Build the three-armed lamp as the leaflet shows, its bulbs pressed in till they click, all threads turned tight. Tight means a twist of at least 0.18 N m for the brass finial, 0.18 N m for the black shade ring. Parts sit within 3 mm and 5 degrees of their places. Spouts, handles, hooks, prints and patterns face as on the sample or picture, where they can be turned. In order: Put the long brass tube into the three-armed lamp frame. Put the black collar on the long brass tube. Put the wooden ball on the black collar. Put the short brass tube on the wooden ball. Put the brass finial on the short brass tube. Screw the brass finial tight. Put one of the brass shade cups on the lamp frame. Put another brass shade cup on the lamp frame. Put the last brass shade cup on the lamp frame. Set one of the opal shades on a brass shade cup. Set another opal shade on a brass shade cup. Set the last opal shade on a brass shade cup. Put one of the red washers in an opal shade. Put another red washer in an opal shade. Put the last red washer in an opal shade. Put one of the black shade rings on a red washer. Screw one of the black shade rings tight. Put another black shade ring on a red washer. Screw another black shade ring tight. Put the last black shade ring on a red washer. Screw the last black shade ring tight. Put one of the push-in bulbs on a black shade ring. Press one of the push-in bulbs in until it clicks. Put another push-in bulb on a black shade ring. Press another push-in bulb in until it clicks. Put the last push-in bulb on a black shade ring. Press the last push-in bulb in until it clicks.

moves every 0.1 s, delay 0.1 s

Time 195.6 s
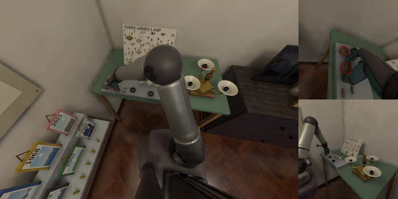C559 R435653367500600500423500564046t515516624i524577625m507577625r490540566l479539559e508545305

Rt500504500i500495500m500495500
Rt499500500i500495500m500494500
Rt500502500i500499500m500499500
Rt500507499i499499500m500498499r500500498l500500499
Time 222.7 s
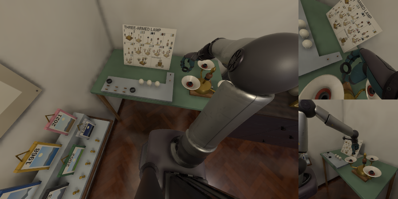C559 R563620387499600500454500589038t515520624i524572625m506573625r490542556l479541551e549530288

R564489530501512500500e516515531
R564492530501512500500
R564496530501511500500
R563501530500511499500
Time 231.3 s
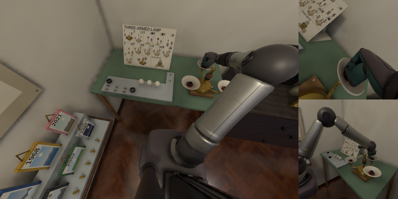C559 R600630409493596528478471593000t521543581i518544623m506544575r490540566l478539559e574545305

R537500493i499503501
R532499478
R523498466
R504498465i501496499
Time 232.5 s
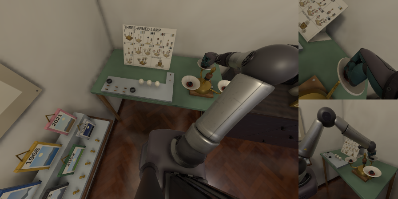C559 R599630409493596528477471593000t521544580i518545623m506544575r490540566l478539559e573545305

R537502493
R531500479i499501500
R521497467
R513495466i500495499
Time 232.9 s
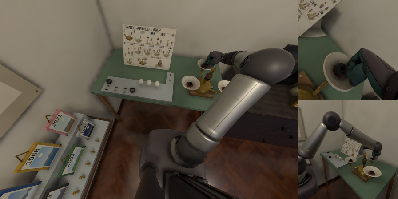C559 R610631410493596528478471593000t521544580i516555626m506544575r490540566l478539559e578549307

Ri501493498
Ri501494499
R500500498
hold
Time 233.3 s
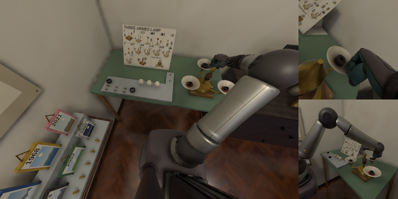C559 R614630402493596528478471593000t521544580i517549625m506544575r490540566l478539559e579546302

R500499498
R497499498
R481501497
R465504497
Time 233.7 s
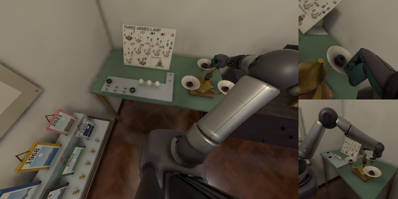C559 R614630402493596528478471593000t521544580i518546624m506544575r490540566l478539559e579546302

R460503503
R464502512i500502501
R474499526
R484497534i499508503
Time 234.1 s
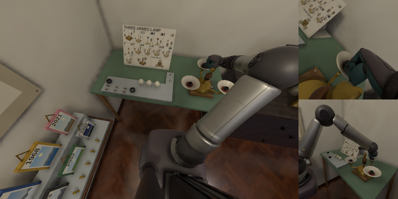C559 R603631403493596528478471593000t521544580i518541622m506544575r490540566l478539559e575543301

R508499530i499506502
R530502517i498506502
R538503500i499501500
R535501486i499500500e512507500
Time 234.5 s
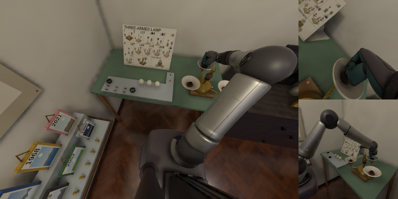C559 R603631412493596528477471593000t521544580i517549625m506544575r490540566l478539559e576547307

R526497473i501495499
R515494465i501492498
R492497469i502490497
R468501481i501492498
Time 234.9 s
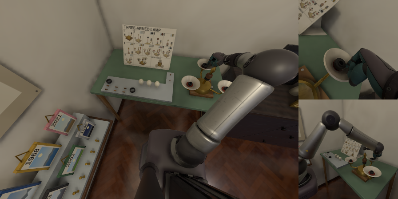C559 R613631406493596528478471593000t521544580i516553626m506544575r490540566l478539559e579547304

R461504498i500499500
R464503511
R474499525i499505502
R481494534i499505502
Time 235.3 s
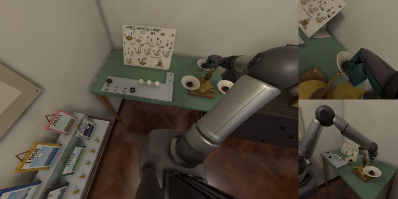C559 R603631403493596528478471593000t521544580i518541622m506544575r490540566l478539559e575543301

R490489529i499506502
R496485515499500500500i499506502
R503485501496502499500i500503501
R508488495491504498500i500502501
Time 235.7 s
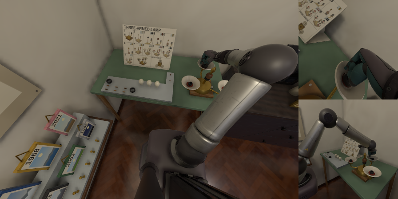C559 R598629411493596528477471593000t521544580i517546624m506544575r490540566l478539559e573545305

R512490493486507497500
R514491492482508497500
R514490492482508497500
R513491492484507497500
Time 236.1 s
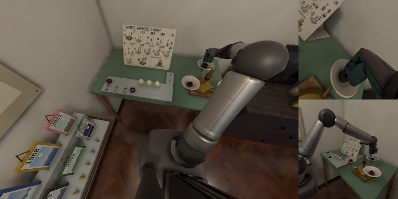C559 R602625409497599515483485597000t521544580i518548625m506544575r490540566l478539559e567544308

R509494494489505498500
hold
hold
hold
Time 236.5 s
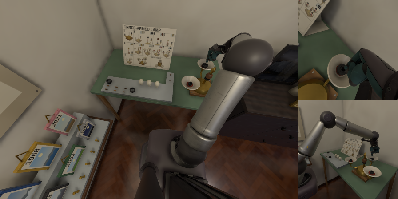C559 R606623407500600500489500599000t521544580i518548624m506544575r490540566l478539559e563545311

hold
Rt500500502i499503501
Rt499498517i499518504m500501511
Rt497481538i501536504m499509532
Rt495458541i504548500m499538547
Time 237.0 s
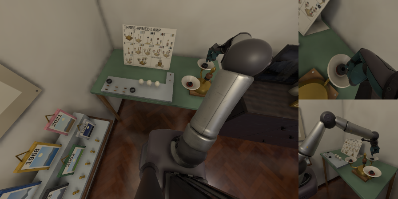C559 R605623407500600499489501599000t520544590i517557627m506543581r490540566l478539559e563545311

Rt496448526i505542497m501559538l501500500
Ri506528495m501548519
Rt499480497m501530502
hold
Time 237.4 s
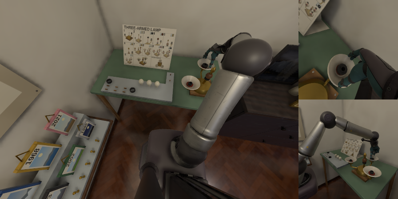C559 R606623407500600499489501599093t516493625i523603625m506599626r490540566l479539559e563545311

Rm500506499
Rt500498500
hold
hold
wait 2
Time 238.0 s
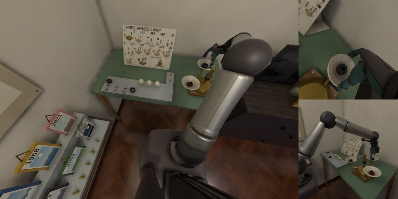C559 R606623407500600499489500599096t515488623i524605624m506607625r490540566l479539559e563545311

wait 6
R500500499500499500500t500506501i500496501m500496500
R500502499500498500500t500516501i500485501m500487500
R500504500501497500500t500516501i500485501
R500505500501497500500t500513500i500488500m500487500
R499506500t500513500i500489500m500488500
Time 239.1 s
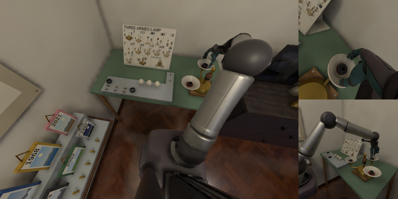C559 R606624407500600500487500599075t515503624i524591626m506595625r490540566l479539559e564545312

R499507499500497500500t500508500i500489500m500488500
R500508499500497500500t500508500i500490500m500488500
R500509499500497500500t500505500i500495500m500495500
R500510499500497500500i500497500m500495500
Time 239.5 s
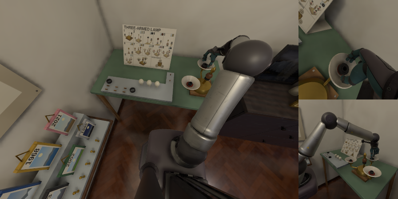C559 R605627407500600500484500599051t515513624i524579626m506580625r490540566l479539559e565546312

R500511499t500503500i500495500m500495500
R500509499500498500500t500503500i500495500
R500506499t500504500i500494500m500495500
Rt500504500i500499500m500495500
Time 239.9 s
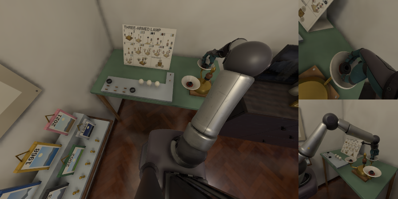C559 R605630407500600500481500598042t515517624i524574626m506575625r490540566l479539559e567548313

Rt500504500
Ri499496499m500499499
Rt501514497i499490498m500494498r500500498l500500498
Rt502524494i498485497m500488496r500500497
R500500498500501500500t502527492i498484496m500486496r500500497l501500497
R500500499500506500500t502527492i498483496m500486496r500500497
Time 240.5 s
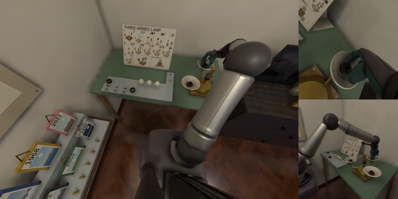C559 R605631407500600500481500598036t515521624i524572625m506572625r490540564l478539558e567548313

R500499499500512500500r500500497l501501498
R500499499500520500500t503527492r500500497l501501498
R500500499500525500500r500500497l500500498e473493502
R500500499500528500500t505527492l500500498
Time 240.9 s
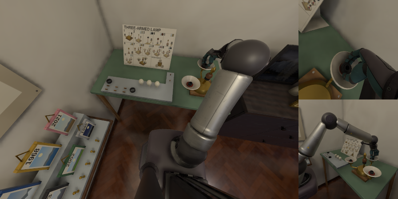C559 R605631407500600500496500600035t513521624i525572625m506572625r490540561l479540555e564546313

R500499499500529499500r500501497l500500498
R500500499500530499500
R500500499500529500500t507527492m499485495r500501498l500501498
R500500499500521500500
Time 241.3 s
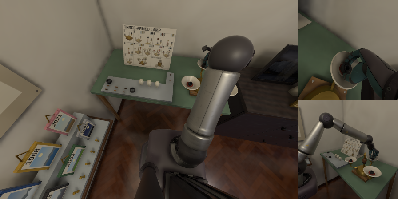C559 R605631407500600500529500596035t511522624i525571625m506573625r490541558l479540553e553545314

R501499498t508521495i498488497m499489496r500501499
R501498498t504507499i499496499m500496499r500501500l500500501
R501497498t502499500i500502500m500501500r500500501l500499501
Rt501496500i499503500m500503500
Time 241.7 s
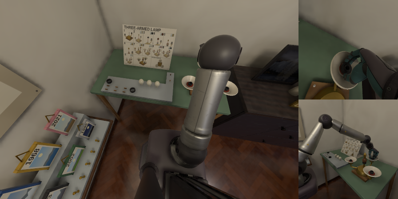C559 R605631407500600500542500591036t510521624i525572625m506574625r490542557l478541552e547545316

Rt501495500i500504500m500504500
Ri500503500
Rm500501500
Rt502499500i499501500r500500502l501499502
Rt503500500l501498503
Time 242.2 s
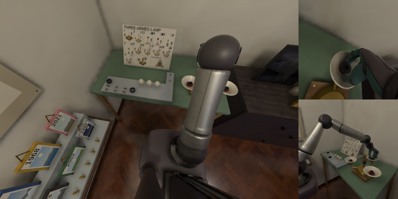C559 R605630407500600500542500591045t511516624i525576625m506578625r490541558l478540553e546545316

R498492499500499500500t503500501r500499506l501499505
R494481497500497500500
R482474493501492500500t502496500i500504500m500504500r500499504
R464475487500487500500r500500502l500500502
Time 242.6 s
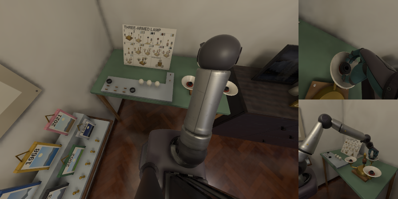C559 R605628407500600500541500591046t514516624i524577625m506577625r490540563l479538557e546544315

R447483483500482500500t501497500m500503500r500500502
R437491481500480500500
R435497480500479500500l500501501
R434500479500479500500e490484469
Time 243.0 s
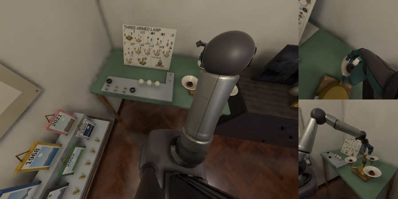C559 R590622402500600500524500597053t515513624i524580625m506581625r490540566l479538559e543537305

R434502479500479500500
R435504479500479501500
R435505479500479501500
R436506479500479501500
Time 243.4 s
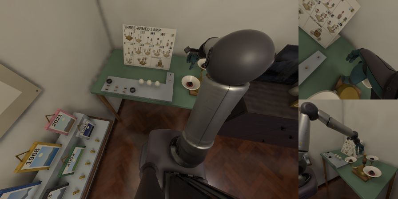C559 R567622396500600500500500600053t515513625i524581625m506581625r490540566l479539560e541532294

R435507479500479500500
R435508479500479500500
R435509479499479500500
R436509479499479500500
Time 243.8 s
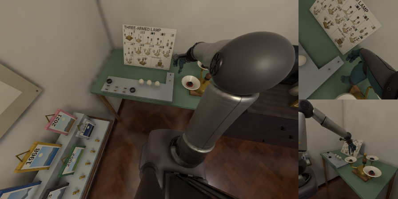C559 R545625389500600501475500597053t515513625i524581625m506581625r490540566l479539560e540530287

R436509480500479501500
R436510479500479501500
R436511479500479501500
R437512479500479500500
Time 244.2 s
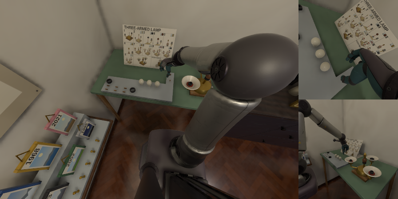C559 R523628382500600500452500588053t515513625i524581625m506581625r490540566l479539560e539529285

R437512479500479500500e491502507
R437513479500479500500e489503510
R436513479500479501500e489505513
R437515480500479501500
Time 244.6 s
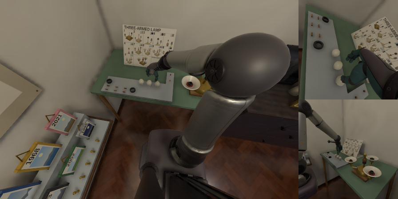C559 R501633375501600500432500573053t515513625i524581625m506581625r490540566l479539560e536530287

R437516480500480501500
R438518480500482501500
R444517482500486501500
R455516485
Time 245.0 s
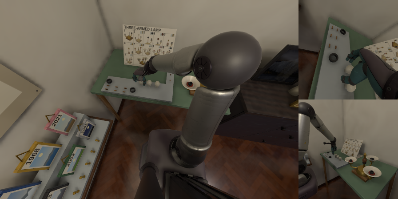C559 R479639368500600500416500555053t515513625i524581625m506581625r490540566l479539560e533532293

R471511489
R485506494
hold
hold
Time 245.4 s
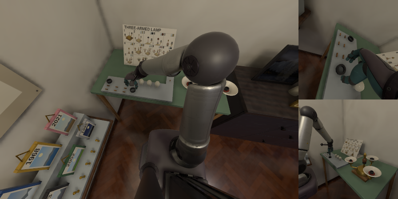C559 R467643364500600500413500549053t515513625i524581625m506581625r490540566l479539560e529534297

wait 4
R502499499
hold
R502499499
hold
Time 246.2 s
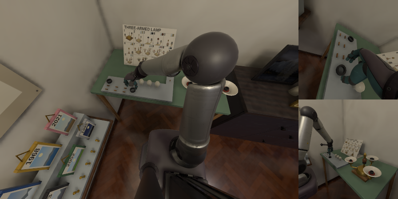C559 R467643364500600500413500549053t515513625i524581625m506581625r490540566l479539560e529534297

hold
R501510499
R501520499
R501526499
R501522499t500505500i499495500m500495500
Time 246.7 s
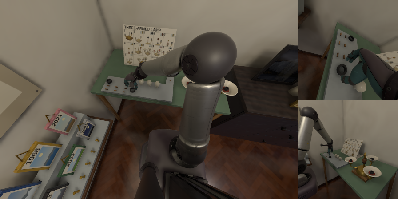C559 R467646364500600500413500549053t515513625i524581625m506581625r490540566l479539560e529535299

R501515498
R501508498t500505500i500495500m500495500
Rt500504500i500495500m500495500
Rt500504500i500495500m500495500
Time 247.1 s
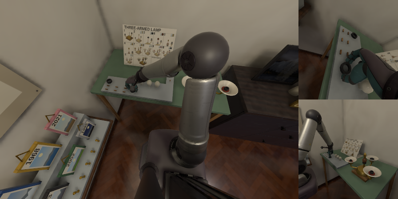C559 R467652364500600500413500549044t515517625i523576625m506576625r490540566l479539560e530538304

Rt500504500i500495500m500495500
Rt500501500i500499500m500499500
Rt500505499i500498499m500499499r500500499l500500499
Rt501510498i499496499m500497499r500500497l500500497
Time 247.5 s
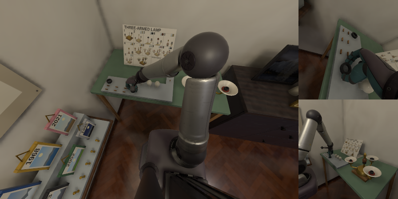C559 R467653364500600500413500549039t515518625i524573626m506572626r490540566l479539560e530538304

R501496499t501511498i499495499m500496499l501500497
R501488499t501511498i499494499m500495499r500500497
R508479498r500500497l501501498
R519472498500501499500l500500498
